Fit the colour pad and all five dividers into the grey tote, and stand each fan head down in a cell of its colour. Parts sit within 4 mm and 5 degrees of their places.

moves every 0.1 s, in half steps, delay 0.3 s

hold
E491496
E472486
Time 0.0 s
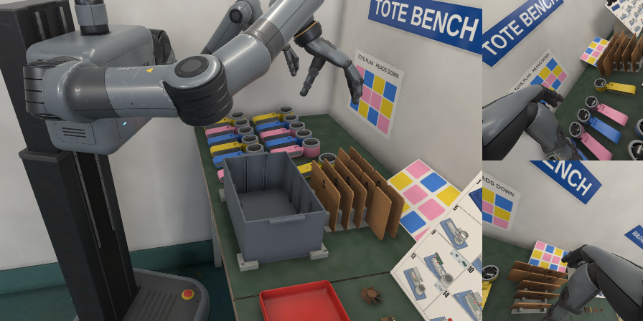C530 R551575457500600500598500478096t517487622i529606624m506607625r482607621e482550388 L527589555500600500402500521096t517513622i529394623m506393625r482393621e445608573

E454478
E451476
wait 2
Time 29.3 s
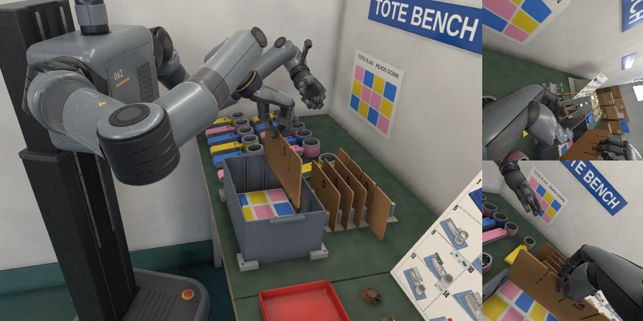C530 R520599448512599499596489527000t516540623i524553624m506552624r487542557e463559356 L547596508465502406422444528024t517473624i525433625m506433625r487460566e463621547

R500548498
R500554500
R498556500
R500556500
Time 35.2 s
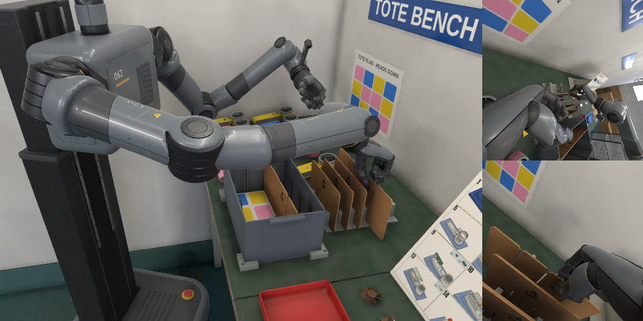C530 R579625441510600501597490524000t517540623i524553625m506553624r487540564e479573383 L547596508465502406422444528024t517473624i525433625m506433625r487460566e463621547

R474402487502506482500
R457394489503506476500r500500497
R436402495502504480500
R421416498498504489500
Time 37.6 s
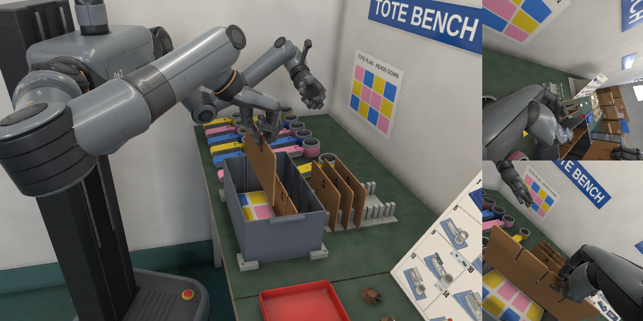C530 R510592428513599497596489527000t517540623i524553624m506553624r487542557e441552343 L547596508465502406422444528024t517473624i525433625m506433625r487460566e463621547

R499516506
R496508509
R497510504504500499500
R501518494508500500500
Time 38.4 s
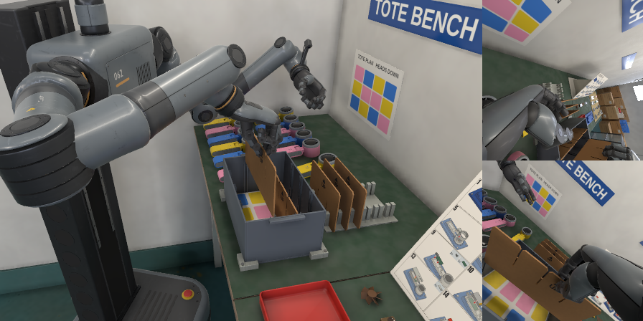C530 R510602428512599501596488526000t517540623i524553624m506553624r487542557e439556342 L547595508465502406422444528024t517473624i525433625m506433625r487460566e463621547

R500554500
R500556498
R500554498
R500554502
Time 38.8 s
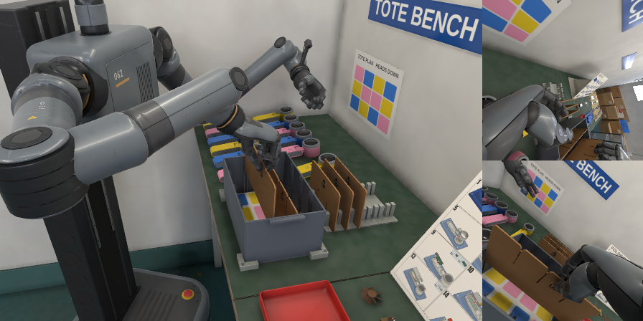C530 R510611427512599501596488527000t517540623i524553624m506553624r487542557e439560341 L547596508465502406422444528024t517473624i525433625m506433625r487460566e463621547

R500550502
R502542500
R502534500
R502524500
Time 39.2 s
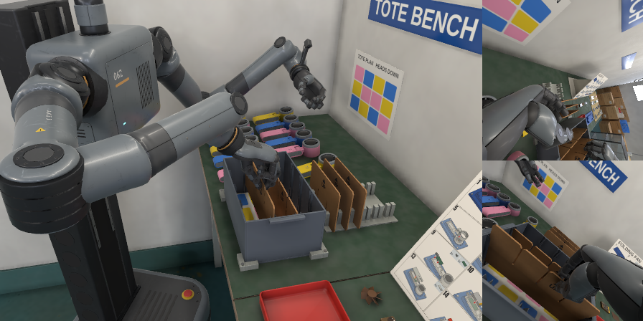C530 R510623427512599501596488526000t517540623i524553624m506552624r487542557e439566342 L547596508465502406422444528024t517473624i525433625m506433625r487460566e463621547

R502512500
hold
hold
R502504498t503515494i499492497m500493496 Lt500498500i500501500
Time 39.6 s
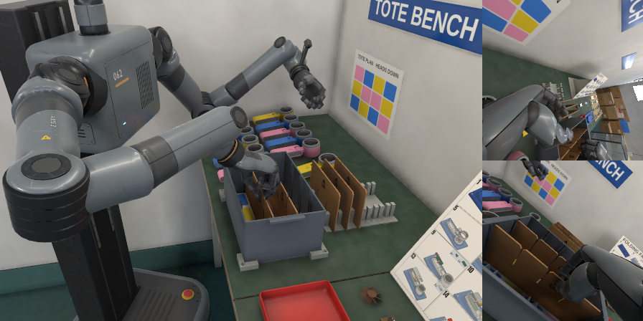C530 R510627427513599501596488527000t517540623i524553624m506552624r487542557e439568342 L547595508465502406422444528024t517473624i525433625m506433625r487460566e463621547

R502500498t500501500i500500501m500499500 Lt500493498i500504499m500503499r500500499
Rt500499500i500501500m500501500 Lt500497500i500503500m500502500r500500501
R502498500t500499500i500502500m500502500 L502500498502500500500t500496499i500502499m500502499r500500501
R500478500t500499499i500503499 L504502491509500498500t501490498i500504499m500504499r500500498
R500452498t500498500m500503500 L508506481518500491500t500501500i500501500m500501500r500500499
R500432490t500493500i501508500m500509500r500499504 L510510469527500485500t500495499i500503500m500503500r500500498
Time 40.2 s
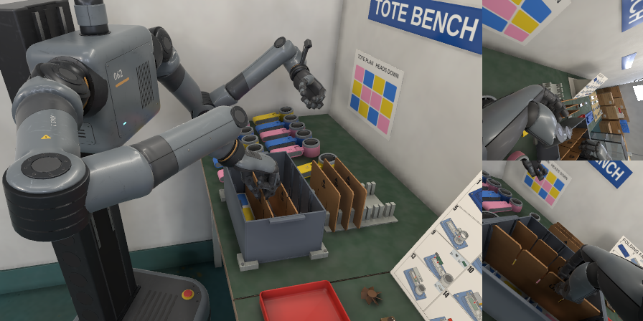C530 R510627427512599501596488527001t517537623i524555625m506554624r487542557e439568342 L547596508465503406422444528017t517469623i525436624m506435624r487460567e463621547

R498426477500502498500t500492500m500509500r500499505 L514512460538500483500t499505502i500499501m500499501r500500501
R493452444503504495500t500495500r500499505 L519516447549500477500t500499500m500501500
R490486410504506493500i500503500r500500506 L521518435559500473500t500504501m500499500
R487512391502508490500r500500505 L521522425566500468500i500499500m500499500r500500501
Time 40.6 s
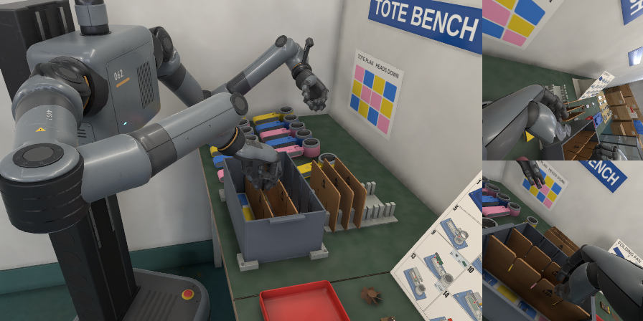C530 R511616426513599501596487526010t517533623i525560624m506559624r487541559e436560340 L549598503466520408418446519011t517465622i525439624m506438624r487460565e466619549

R488522387502508488500r500500504 L522524421570500467500
R490526388502508488500 L524526419570498467500
R492528388502508490500 L524530419570498467500
R492528388502508490500 L524530423566500468500t500501500
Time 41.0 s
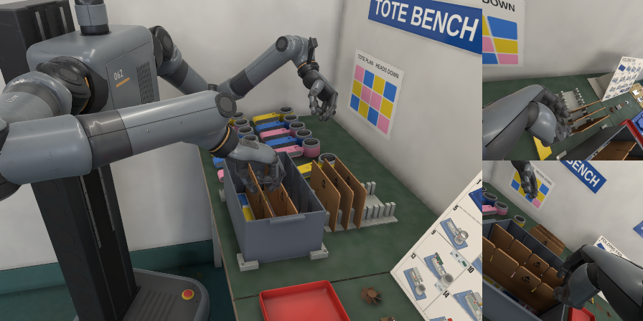C530 R508614403521598502596479520018t517529623i525564624m506564624r487541566e413548337 L556605487476571433407464495015t517468623i525437625m506437624r487460567e474612551

R490528390504508489500 L520528429559500471500
R489526394504508489500 L516522440550500475500
R491522402502506490500 L514518452541500480500
R493518423502506492500 L509516465530500484500
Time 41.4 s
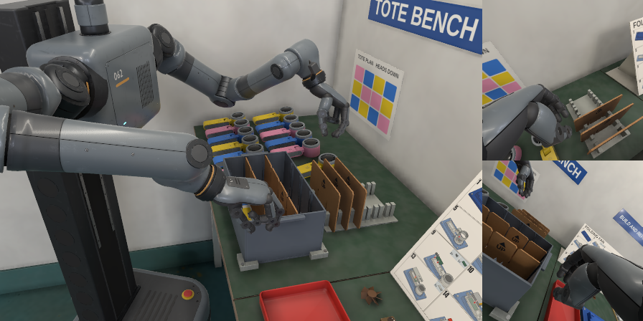C530 R506620378529596503595471514018t517529623i525564624m506564624r487541566e400538341 L562612472496597476402492483016t517469623i525437624m506437624r487460567e487604543

R495512446501504496500e503488507 L507510477520500490500
R497506473500502498500 L504506491509500496500
R500502492 L500502498
hold
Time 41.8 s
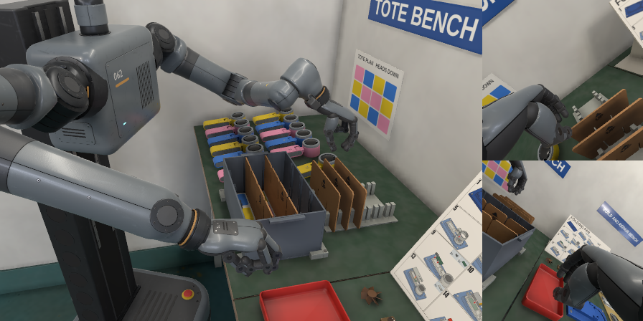C530 R504624362535594503593465510018t517529623i525564624m506564624r487541566e398534343 L564616465507600499402507483017t517470623i525437624m506437624r487460567e494600535

hold
L503516496
L505534495500498500500
L505538497
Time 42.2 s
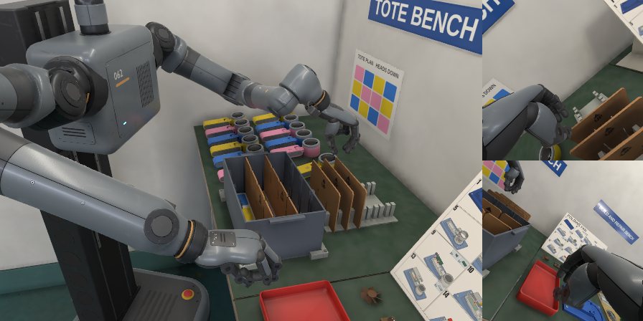C530 R504624360535594503593465510018t517529623i525564624m506564624r487541566e398534343 L565616464509600502402509483017t517470623i525437624m506437624r487460567e494600534

L502532498500498500500
L502530500
L502526502
L500516500
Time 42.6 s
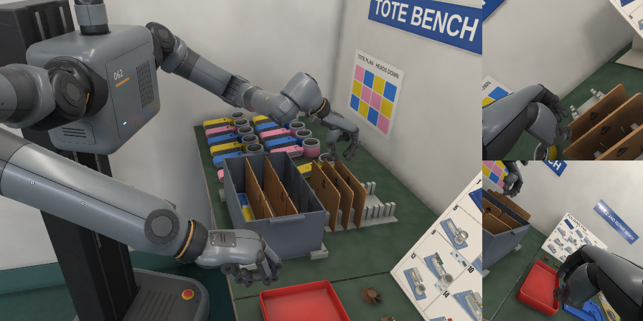C530 R505624360535594503593465510018t517529623i525564624m506564624r487541566e398534343 L565622463508600502402509482017t517470623i525437624m506437624r487460567e492602533

hold
hold
hold
Lt500496500i500504500m500504500
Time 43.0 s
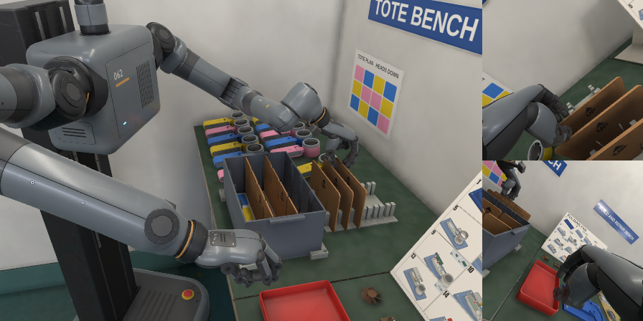C530 R504624360535594503593465510018t517529623i525564624m506564624r487541566e398534343 L566627463508600502402509481017t517470623i525437624m506437624r487460567e491603533

hold
Lt500496500i500505500m500504500
Lt500496500i500505500m500504500
Lt500496500i500505500m500504500
Lt500496500i500505500m500504500
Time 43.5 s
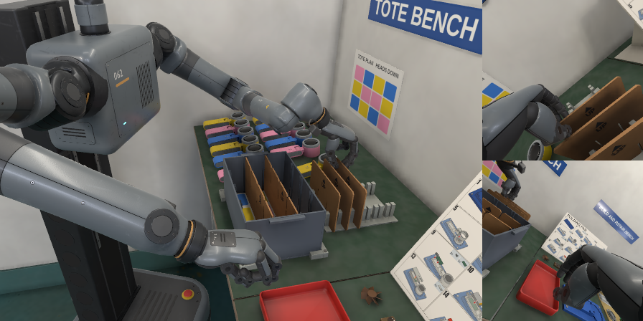C530 R504624360535594503593465510018t517529623i525564624m506564624r487541566e398534343 L566627463508600502402509481009t517466623i525441625m506440624r487460567e491603533

Lt500496500i500505500m500504500
Lt500499500i500501500m500504500
Li500502499m500499500
Lt501487495i499507497m500504497r500500498
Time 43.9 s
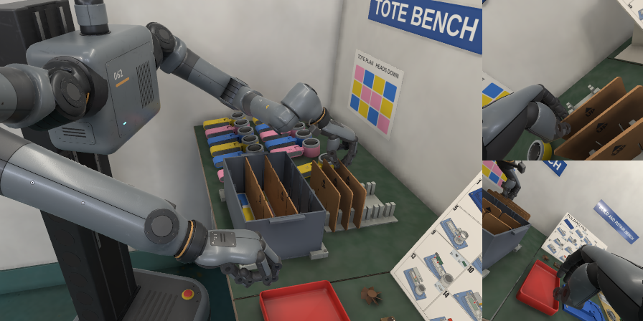C530 R504624360535594503593465510018t517529623i525564624m506564624r487541566e398534343 L566627463508600502402509481001t517463624i524445625m506445624r487460567e491603533

Lt503475490i499513495m500509495r500500497
Lt504469485i499517493m500513493
L500488502i499517492m500513493r500500497
L500468502i499518492m500513493r500500497
L504446501498502500500
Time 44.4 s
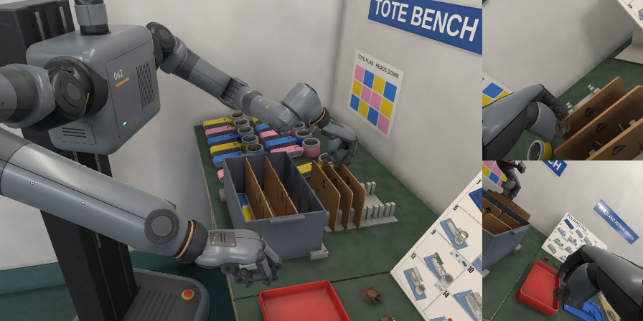C530 R504624360535594503593465510018t517529623i525564624m506564624r487541566e398534343 L566627463508600502402509481000t516460623i524446625m506446624r487460564e491603533

L509430498498506500500r500500497e520472502
L517420497496518497500
L529414496493536494500
L522410492491550492500t505471486r500499497
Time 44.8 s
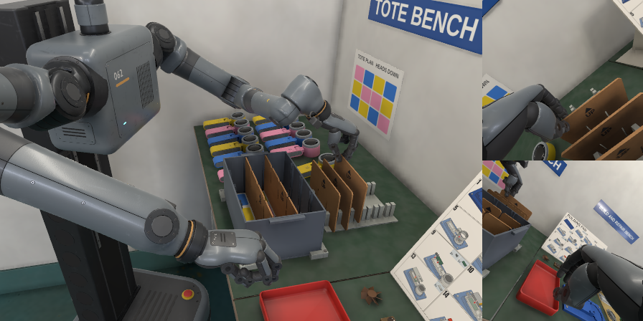C530 R504624360535594503593465510018t517529623i525564624m506564624r487541566e398534343 L566619463509600501402509482000t516460623i524447625m506447623r487460561e494600533

L498408489492556488500
L467412489493560486500
L441424488496560489500
L425444489502560490500r500499499
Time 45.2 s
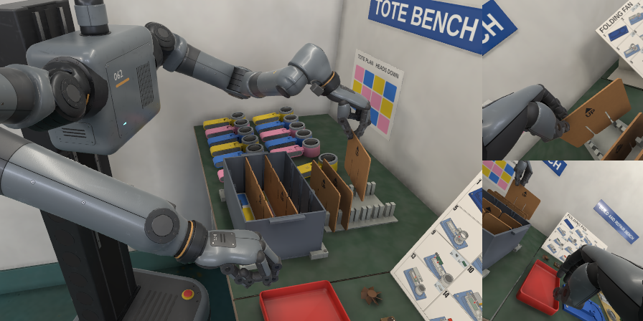C530 R505624360535594503593465510018t517529623i525564624m506564624r487541566e398534343 L570597461514599492403515517000t516460623i524447625m506447623r487459558e496593539

L418464490506560493500
L416482491509560494500e484490538
L418498492511560496500
L418510494515558499500
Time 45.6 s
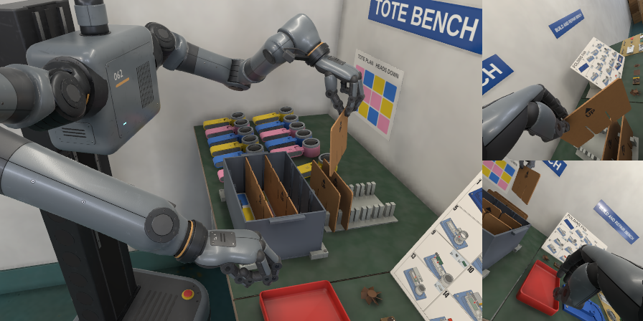C530 R504624360535594503593465510018t517529623i525564624m506564624r487541566e398534343 L557584459517597485418522553000t516460623i524447625m506447623r487458557e493591548

L420518494515558499500
L424524495514552501500
L431526496514544503500
L445522497511534504500
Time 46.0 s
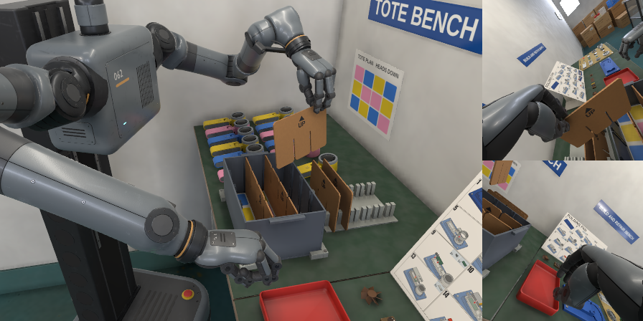C530 R504624360535594503593465510018t517529623i525564624m506564624r487541566e398534343 L539584457515598488451518585000t516460623i524447625m506447623r486458556e491589554

L460518498507524504500
L474512499505514503500
hold
hold
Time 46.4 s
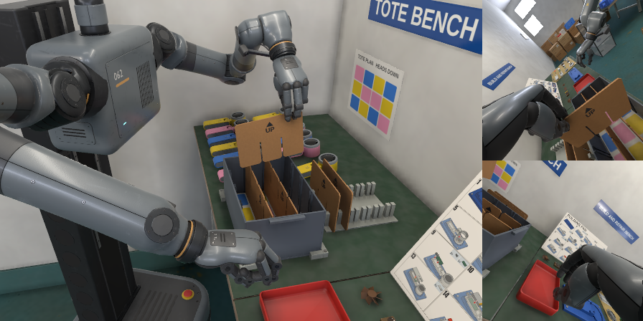C530 R504624360535594503593465510018t517529623i525564624m506564624r487541566e398534343 L524589456511599492481510598000t516460623i524447625m506447623r486458556e490590555

L500500500
hold
L499504504498498502500
L500512510493498503500
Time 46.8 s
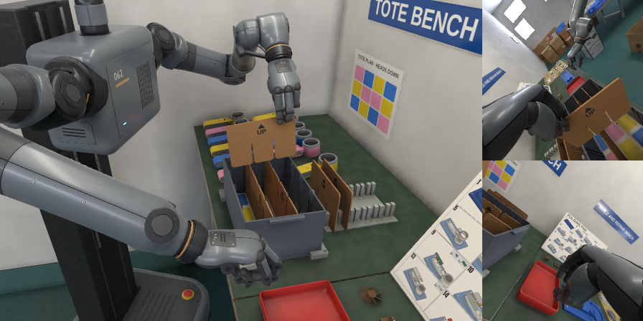C530 R504624360535594503593465510018t517529623i525564624m506564624r487541566e398534343 L523590456510599494483508598000t516460623i524447625m506447623r486458556e490590555

L500520510493498503500
L499526506496498501500
L496522501
L490512498
L495510497499500504500
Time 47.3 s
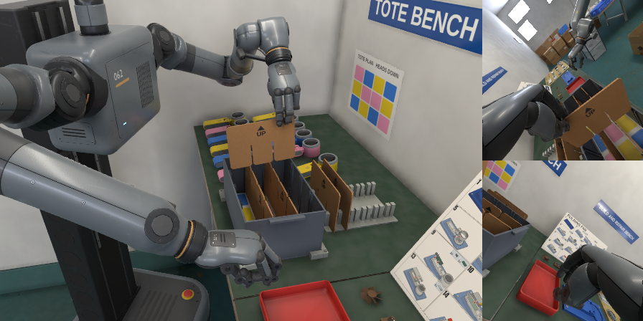C530 R504624360535594503593465510018t517529623i525564624m506564624r487541566e398534343 L523594458509599490482512598000t516460623i524447625m506447623r486458556e486593558

L510518502498500512500
L516528503497500516500
L514534503498500510500
L508538502499500504500
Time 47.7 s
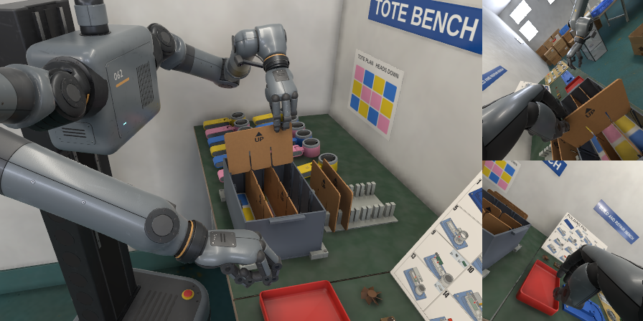C530 R504624360535594503593465510018t517529623i525564624m506564624r487541566e398534343 L523597457505599489481512597000t516460623i524447625m506447623r486458556e485594558

L502542500t506471485i499518491r500499500
L500544502
L500540500
L500538500
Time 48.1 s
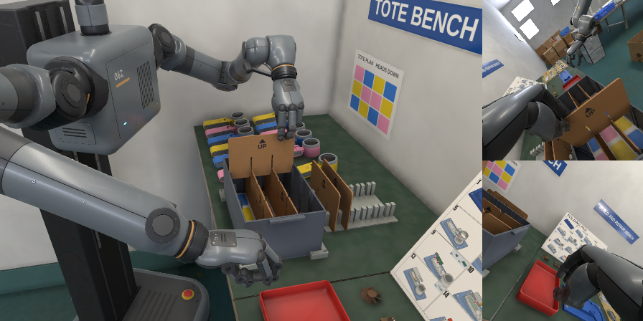C530 R504624360535594503593465510018t517529623i525564624m506564624r487541566e398534343 L524605458500599488481512597000t516460623i524447625m506447623r486458556e482597558

L500536500
L498540500
L498544500
L500546500
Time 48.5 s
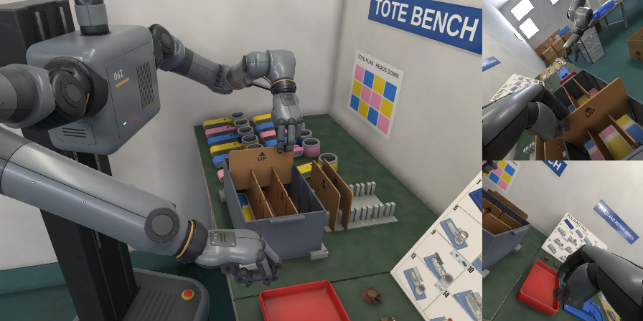C530 R504624360535594503593465510018t517529623i525564624m506564624r487541566e398534343 L525614458500599488481512597000t517460623i524447625m506447623r486457556e479600559

L500540500
L498532500
L498524500
L498516500
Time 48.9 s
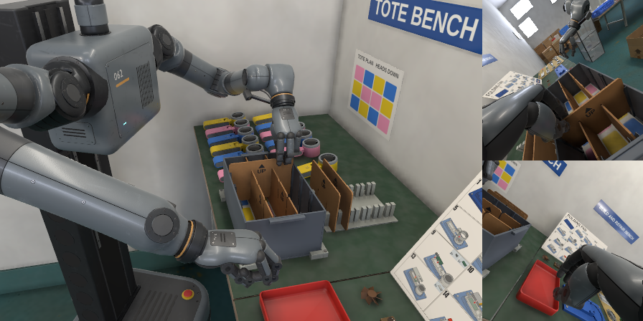C530 R504624360535594503593465510018t517529623i525564624m506564624r487541566e398534343 L525623458500599488481512597000t517460623i524447625m506447623r486457556e476603560

hold
hold
hold
L500504500t503485494i499510496m500506497
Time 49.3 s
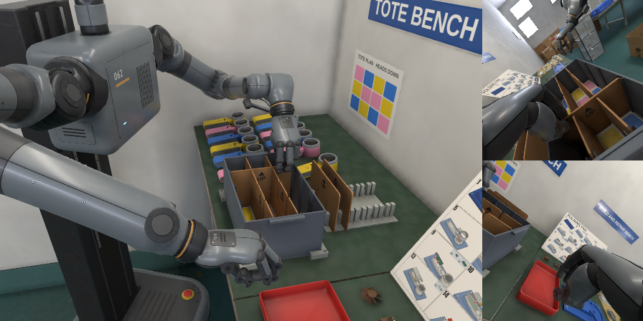C530 R504624360535594503593465510018t517529623i525564624m506564624r487541566e398534343 L525626458501599488480512597000t517460623i524447625m506447623r486457556e475604560

L500500500t500499500i500500501m500501500
Lt500501500i500499500m500499500
L500496502t500501500i500498500m500498500
L500476502t500501499i500498499m500498499
L500450500t500502500i500497500m500497500
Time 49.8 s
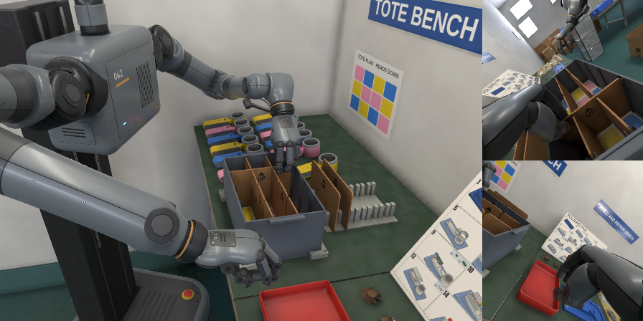C530 R504624360535594503593465510018t517529623i525564624m506564624r487541566e398534343 L525626458501599488481512597000t516462623i524446626m506446624r486457556e475604560

L504426499500496500500t500507500i501492500m500493501r500502504
L511418498500488500500i501493500r500503506
L522444494500472500500r500503507
L535478489502454500500m500498500r500501506
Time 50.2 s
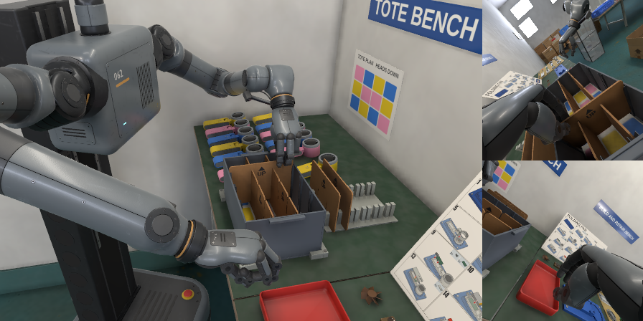C530 R504624360535594503593465510018t517529623i525564624m506564624r487541566e398534343 L525614458501599488478512597010t516466623i525440625m506440624r487458558e478601559

L544500484502440500500r500500504
L553508482502432500500r500500503
L557512481502428498500
L559514481502426498500r500500501
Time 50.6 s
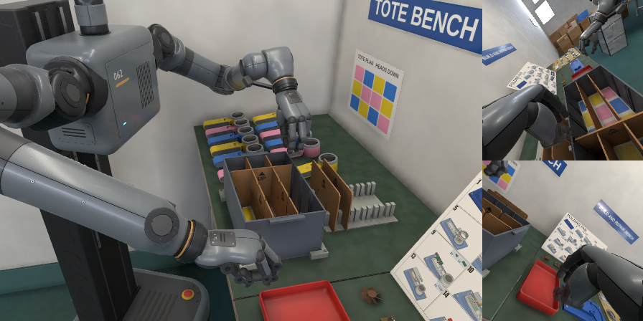C530 R504624360535594503593465510018t517529623i525564624m506564624r487541566e398534343 L532609456503599490449511586016t516469623i525437625m506437624r487460565e482600556

L557514481502424498500
L557514481502426498500
L555512482502430498500
L550512484502436498500
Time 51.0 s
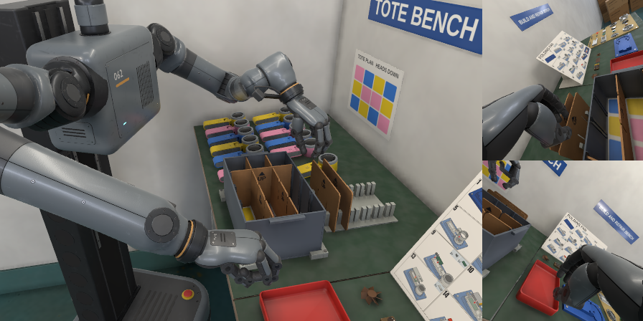C530 R504624360535594503593465510018t517529623i525564624m506564624r487541566e398534343 L545612452507600494412509546016t516470623i525437625m506437624r487460567e488603543

L542510486502446498500
L533508490502458498500
L524506495502470498500
L515504495500480498500
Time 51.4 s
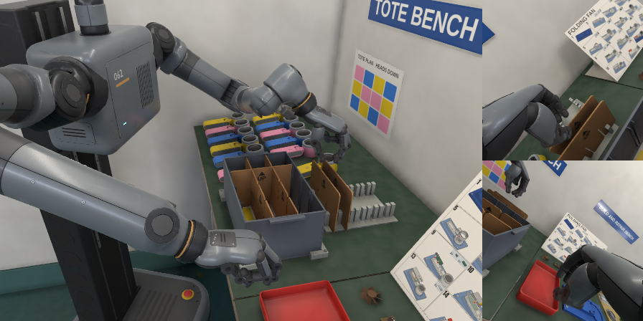C530 R504624360535594503593465510018t517529623i525564624m506564624r487541566e398534343 L557615449508600500400508496016t516470623i525437625m506437624r487460567e493603526

L507502497500488500500
hold
hold
hold
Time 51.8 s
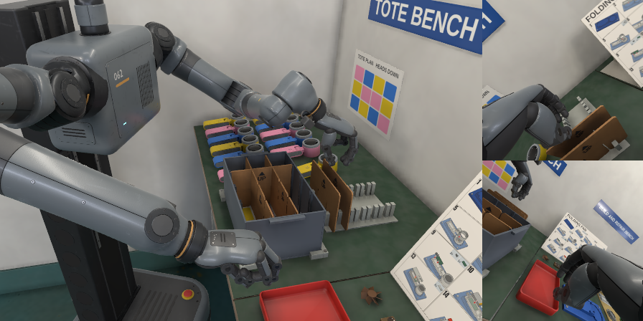C530 R504624360535594503593465510018t517529623i525564624m506564624r487541566e398534343 L559616448508600502402508482016t516470623i525437625m506437624r487460567e495602520

L500518500500500498500
L500536500
L500540502500498498500
L500536502
L502532500
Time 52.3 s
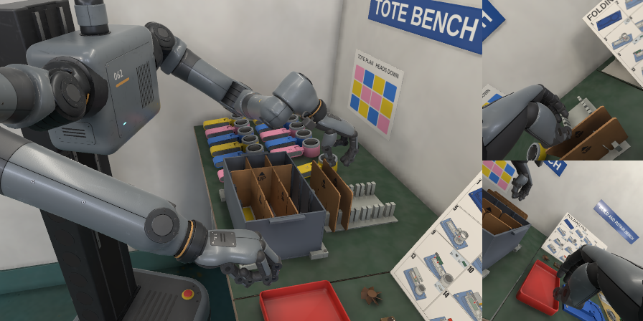C530 R504624360535594503593465510018t517529623i525564624m506564624r487541566e398534343 L559618448509600502402509482016t516470623i525437625m506437624r487460567e494604520

L502526500
L502516500
hold
Lt501500501
